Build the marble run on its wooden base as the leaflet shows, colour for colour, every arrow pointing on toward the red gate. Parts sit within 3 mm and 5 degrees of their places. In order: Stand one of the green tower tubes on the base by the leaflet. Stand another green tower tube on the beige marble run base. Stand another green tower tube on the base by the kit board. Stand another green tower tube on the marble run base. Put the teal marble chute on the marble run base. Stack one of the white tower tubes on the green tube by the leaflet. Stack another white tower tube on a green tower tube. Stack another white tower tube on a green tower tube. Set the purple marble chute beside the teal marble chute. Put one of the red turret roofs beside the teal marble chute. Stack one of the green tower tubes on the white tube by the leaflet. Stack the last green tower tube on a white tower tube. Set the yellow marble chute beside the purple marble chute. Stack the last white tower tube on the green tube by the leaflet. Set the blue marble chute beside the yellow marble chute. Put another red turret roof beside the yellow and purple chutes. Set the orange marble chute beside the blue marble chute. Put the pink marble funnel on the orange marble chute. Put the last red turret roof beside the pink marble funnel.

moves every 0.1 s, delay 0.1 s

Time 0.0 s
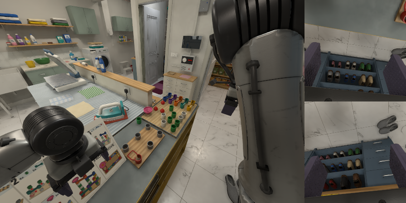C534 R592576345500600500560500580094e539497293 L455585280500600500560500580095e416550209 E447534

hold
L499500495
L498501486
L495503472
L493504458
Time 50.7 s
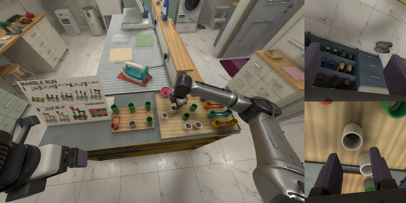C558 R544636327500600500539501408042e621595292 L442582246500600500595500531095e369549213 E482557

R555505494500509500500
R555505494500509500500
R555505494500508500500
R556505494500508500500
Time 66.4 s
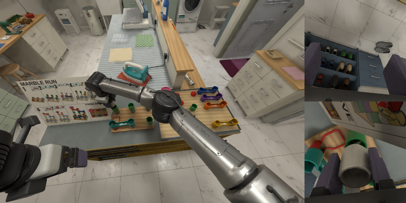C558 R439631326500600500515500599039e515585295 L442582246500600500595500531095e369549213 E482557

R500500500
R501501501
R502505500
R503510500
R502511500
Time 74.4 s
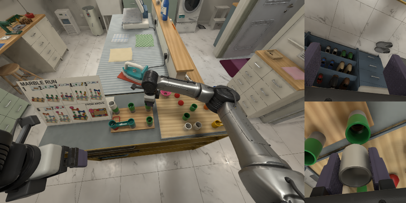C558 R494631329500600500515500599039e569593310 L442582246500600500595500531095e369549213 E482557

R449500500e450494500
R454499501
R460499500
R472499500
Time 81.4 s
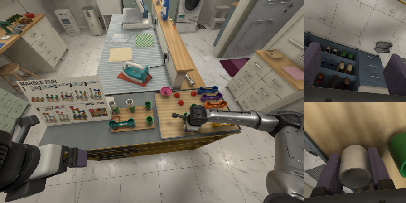C558 R556656298500600500515500599038e634594280 L442581246500600500595500531095e369549213 E482557

hold
hold
R499492500
R497483501
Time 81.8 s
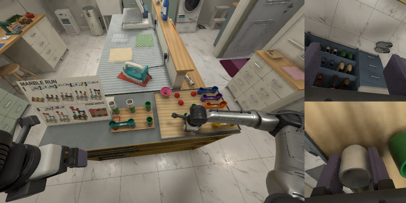C558 R556655298500600500515500599038e634594280 L442582246500600500595500531095e369549213 E482557

R492474505
R486470508500501500500
R478472512500503500500
R471476517500506500500
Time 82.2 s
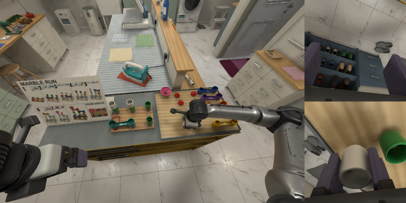C558 R550643302500600500517500599038e630592285 L443582246500600500595500531095e369549213 E482557

R463481521500509500500
R457485524500512500500
R454489526500513500500
R453492526500514500500
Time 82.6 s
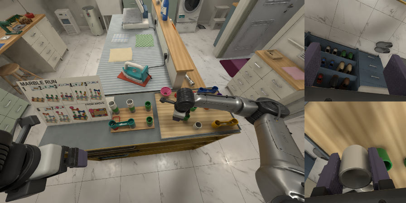C558 R532636312500600500533500594038e612595297 L442582246500600500595500531095e369549213 E482557

R453494526501514500500
R453494526501514500500
R452494527501514500500
R453494527500513500500e450495515
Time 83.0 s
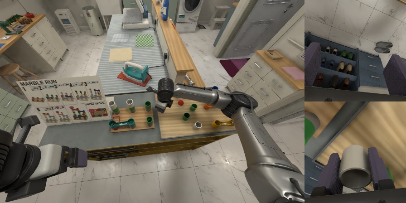C558 R511633323501600500553500585038e590597306 L442582246500600500595500531095e369549213 E482557

R458495524500510501500
R464496521501508501500
R474497515
R484498509
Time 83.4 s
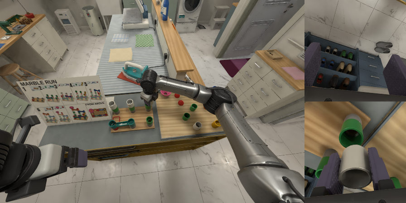C558 R495631332500600499562500578038e573595309 L442582246500600500595500531095e369549213 E482557

R494499504
R499500501
hold
hold
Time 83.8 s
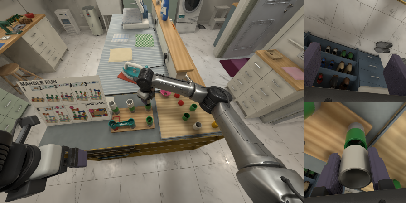C558 R493631333500600500562500578038e571594309 L442582246500600500595500531095e369549213 E482557

R501506499500501500500
R502511499
R502513499
R501511499
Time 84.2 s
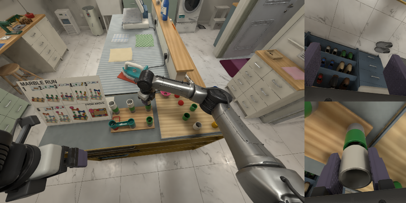C558 R494635332500600500563500578038e572596309 L442582246500600500595500531095e369549213 E482557

R500509500
R500508500
R500505500
hold
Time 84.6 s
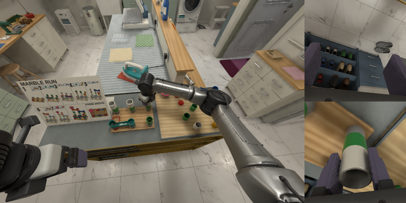C558 R494638332500600500563500578038e572598308 L442582246500600500595500531095e369549213 E482557

hold
R500500500
hold
hold
hold
R500500500500500500514
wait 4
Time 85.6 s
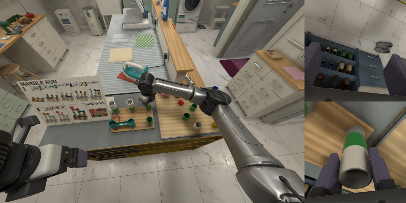C558 R494638332500600500563500578049e572598308 L442582246500600500595500531095e369549213 E482557

hold
hold
hold
R500493500
R501484500
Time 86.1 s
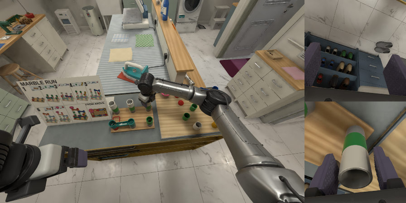C558 R494637332500600500563500578052e572597308 L442582246500600500595500531095e369549213 E482557

R503470501
R507463501500503500490
R522473504500511500500
R538490507500520500500
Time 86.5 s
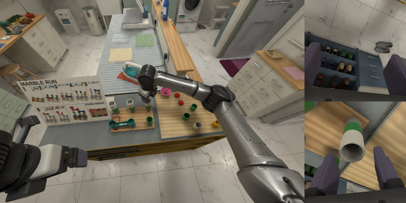C558 R499624333500600500568500573048e576592310 L442582246500600500595500531095e369550213 E482557

R551504510499529500500
R557510511499535500500
R557511511500537499500e547503486
R555510510500538499500e545501484
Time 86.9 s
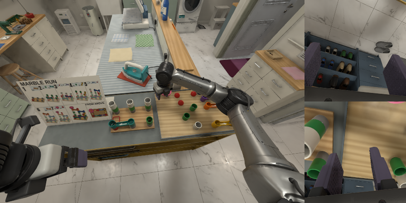C558 R522627338500600500595500532042e596594305 L442582246500600500595500531095e369549213 E482557

R552510510500539500500e540502483
R550510510500539500500e535502483
R550510510500539500500e534501482
R549509510500538500500e531499482
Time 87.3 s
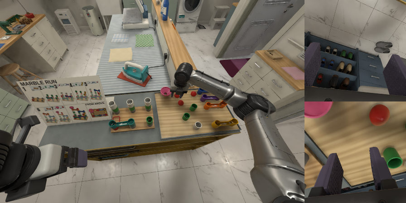C558 R544631342500600500596500473042e612594297 L442582246500600500595500531095e369549213 E482557

R550510510500538500500
R551510510500538500500
R553510509500538500500
R554510510500538500500
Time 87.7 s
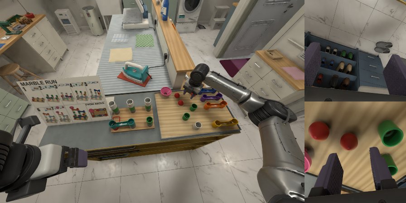C558 R567635347500600500566500425042e625594289 L442582246500600500595500531095e369550213 E482557

R556511511500538499500
R557511511500535499500
R551509510500528500500
R542508508501521500500
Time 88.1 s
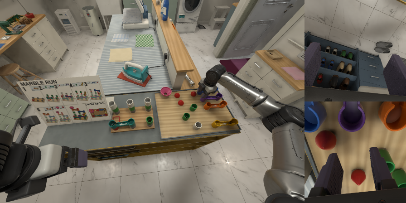C558 R591640352500600499520499402042e633592282 L442582246500600500595500531095e369550213 E482557

R529506506501511500500e508494494
R518504503
R508501502
R502500500
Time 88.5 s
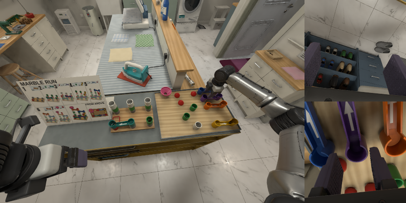C558 R600642354500600500510500400042e635590280 L442582246500600500595500531095e369549213 E482557

hold
hold
hold
R506503501
R513506502
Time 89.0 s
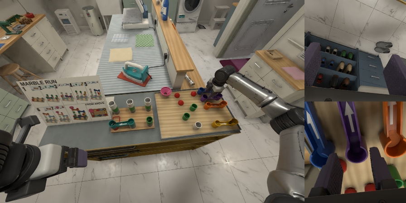C558 R601642354500600500510500401042e636590280 L442582246500600500595500531095e369549213 E482557

R520510502500499500500
R522513502
R518516501500499500500
R511519501500499500500
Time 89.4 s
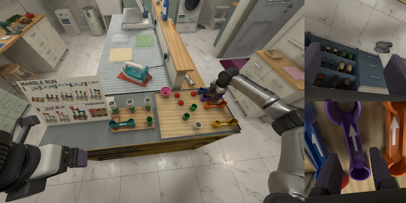C558 R609647355500600500511500401042e637591278 L443582246500600500595500531095e369549213 E482557

R504524500
R500526500500500500474
R500520500
R500512500
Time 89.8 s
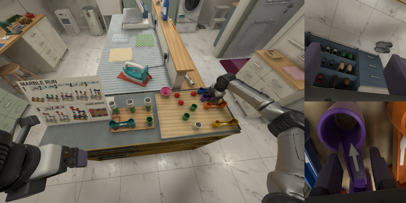C558 R610657355500600500512500401042e635595278 L442582246500600500595500531095e369549213 E482557

R500505500
R500502500
hold
R500500500500500500476
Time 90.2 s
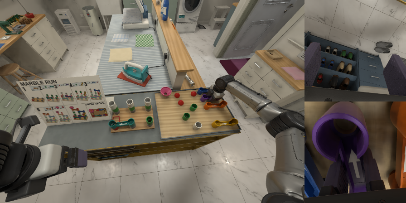C558 R610659355500600500512500401024e635595278 L442582246500600500595500531095e369549213 E482557

hold
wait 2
R499492500
R497481499500499500500
R487469496500495500500
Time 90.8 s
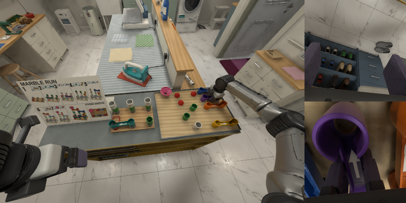C558 R610656354500600500512500401023e636594278 L442582246500600500595500531095e369549213 E482557

R473462492500489500500
R459468488500478500500
R448478484499468500500e494497508
R443485482499463500500e490500511
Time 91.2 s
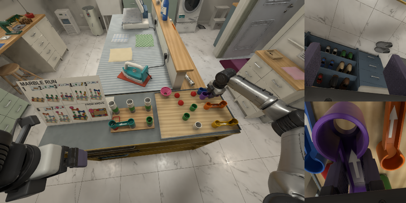C558 R596643350500600501536500407023e636591279 L443582246500600500595500531095e369549213 E482557

R445488483500461500500e487501514
R448489484500461500500
R450490485499461500500
R452490485499461500500
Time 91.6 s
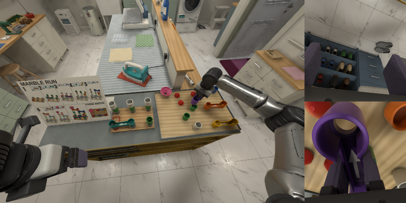C558 R573637343500600501582500442023e629592285 L442582246500600500595500531095e369549213 E482557

R453490486499460500500
R454490486500461500500
R455490486500461501500
R455491486499461500500
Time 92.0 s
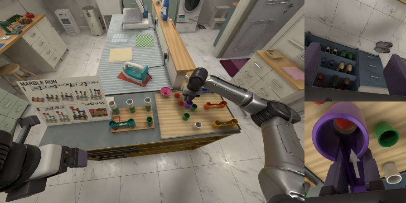C558 R553633336500600501600500498023e620594293 L442582246500600500595500531095e369549213 E482557

R455491486499461500500
R454490486500461500500
R454490486500461501500e468497518
R453490486500461500500
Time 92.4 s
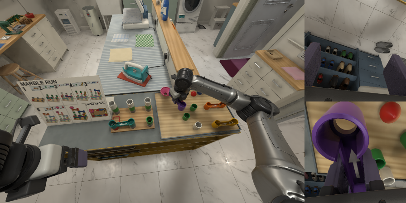C558 R533629330500600500583500555023e606595301 L442582246500600500595500531095e369549213 E482557

R452490485500461500500
R449489484500461500500
R448489484499462500500e457484517
R449493484500464500500e456481515
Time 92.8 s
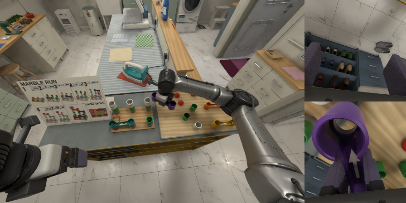C558 R511624323500600500538500592023e587591308 L442582246500600500595500531095e369549213 E482557

R453499486500468501500
R465515488500474501500
R480528493500481500500
R493527497500490500500
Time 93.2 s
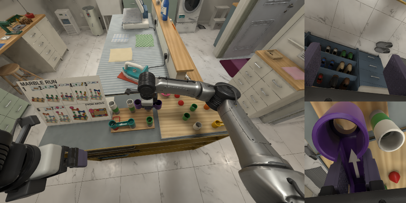C558 R494627317500600500494500600023e574592310 L442582246500600500595500531095e369549213 E482557

R498518500
R500508501
hold
hold
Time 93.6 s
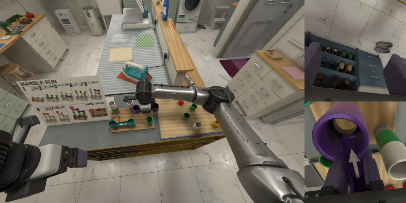C558 R492634317500600500489500599023e573594309 L442582246500600500595500531095e369549213 E482557

R496500492
R490501483
R484502475
R481502471
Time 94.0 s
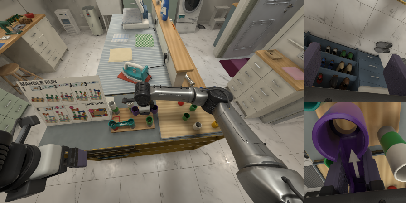C558 R490634312500600500489500599023e570596309 L442582246500600500595500532095e369549213 E482557

R486504477
R491507486
R497509494
R499510498
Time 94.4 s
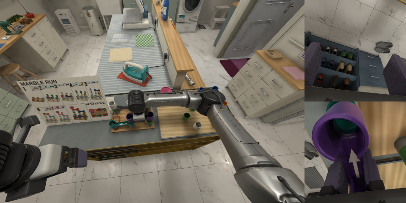C558 R484637303500600500489500599023e565598308 L442582246500600500595500531095e369549213 E482557

R500510500
R500508500
R500505501
hold
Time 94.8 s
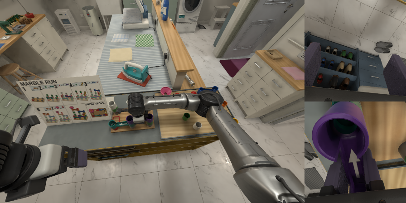C558 R484640303500600500489500599023e565600308 L442582246500600500595500531095e369549213 E482557

R501502500
hold
hold
R500500500
hold
hold
hold
R500500500500500500519
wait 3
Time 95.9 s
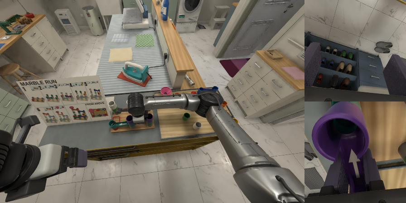C558 R484640303500600500489500599023e565600308 L442582246500600500595500532095e369549213 E482557

hold
hold
hold
hold
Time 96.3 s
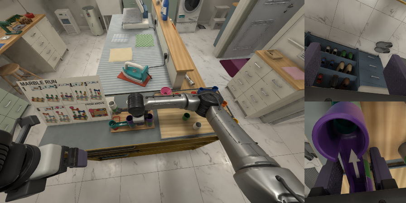C558 R484640303500600500489500599042e565600308 L442582246500600500595500531095e369549213 E482557

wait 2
R500493500
R501485500
R503473502
R507465504500500500514
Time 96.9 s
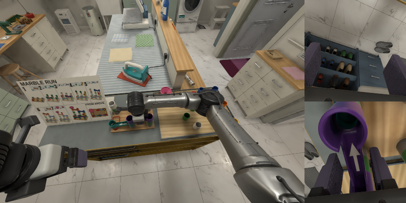C558 R485634304500600500489500599042e566597309 L442582246500600500595500531095e369549213 E482557

R514468508
R522478512
R533493518
R540504522
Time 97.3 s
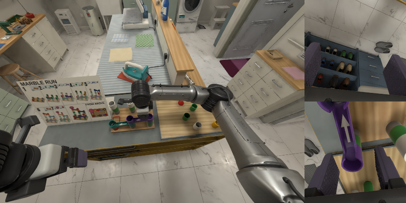C558 R494624309500600500489500599056e575591310 L442582246500600500595500531095e369549213 E482557

R544511524
R544513524
R544514525
R544514525
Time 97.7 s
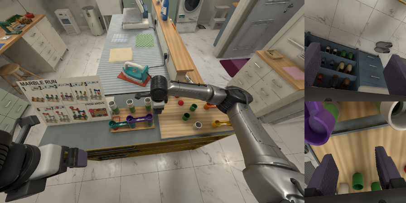C558 R513629320500600500489500599056e593592306 L442582246500600500595500531095e369549213 E482557

R545514525
R545514524e534495487
R544513525
R544513525
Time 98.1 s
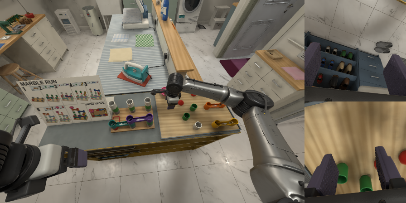C558 R533635331500600500489500599056e608591300 L442582246500600500595500531095e369549213 E482557

R544514525
R544514524
R540512522
R534510519
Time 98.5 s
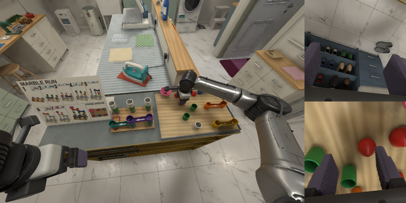C558 R551641341500600500489500599056e618591295 L442582246500600500595500531095e369549213 E482557

R524507513
R514504508
R506502504
hold
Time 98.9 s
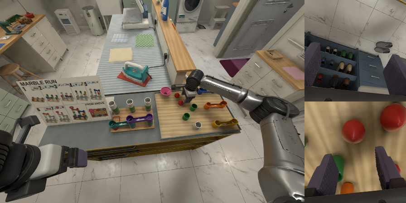C558 R559643346500600500489500599056e621591293 L442582246500600500595500532095e369549213 E482557

hold
R494504499
R489509498
R488515498
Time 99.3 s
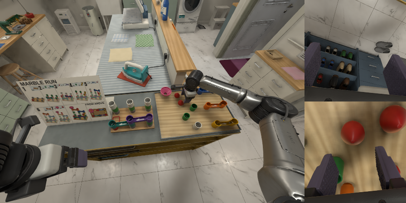C558 R556645345500600500489500599056e619592294 L442582246500600500595500531095e369549213 E482557

R491520498
R496525499
R498527500500500500478e495507501
R499522500e496505501
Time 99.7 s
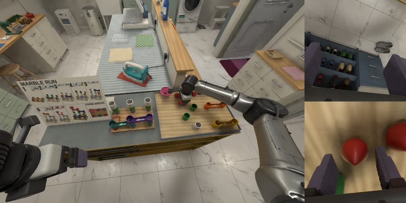C558 R554656345500600500489500599056e616596294 L442582246500600500595500531095e369549213 E482557

R500513500
R501506500
hold
R501501500500500500490
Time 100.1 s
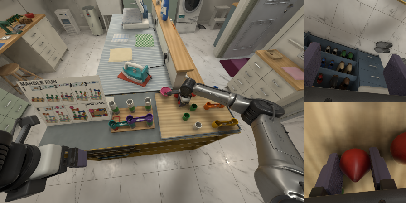C558 R554659345500600500489500599040e616597294 L442582246500600500595500531095e369549213 E482557

R500501500500500500490
R500501500500500500490
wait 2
R500493500
R499482499
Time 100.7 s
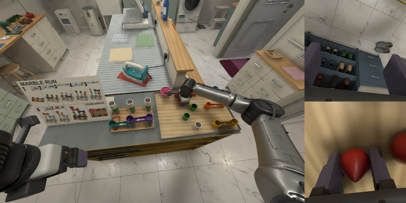C558 R554659345500600500489500599040e616596294 L442582246500600500595500531095e369549213 E482557

R495466498
R489455496
R480453493
R471457489
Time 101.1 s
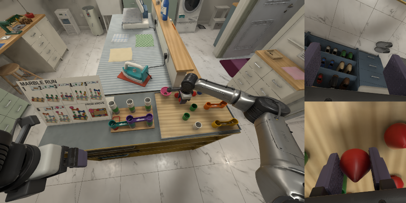C558 R551643343500600500489500599040e616591296 L443582246500600500595500531095e369549213 E482557

R462466485
R456475482
R452483480e470497516
R451489480
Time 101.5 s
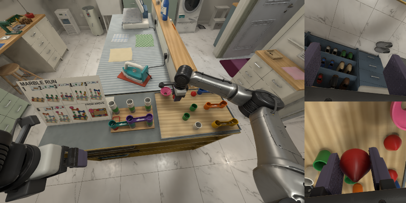C558 R533629336500600500489500599040e605588303 L442582246500600500595500531095e369549213 E482557

R450492480
R449494479
R449493479
R449493480
